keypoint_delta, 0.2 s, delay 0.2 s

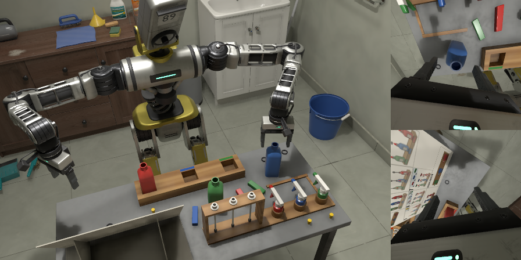R -469 821 709, 1 100 0, -84 1 54, 84. L 247 932 939, 1 100 0, -100 0 7, 84. Base. Camera 1101, -4 67 74, 100 6 0

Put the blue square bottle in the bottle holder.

R500500500500500500500500500 L500548499500501500500501502 B500500500
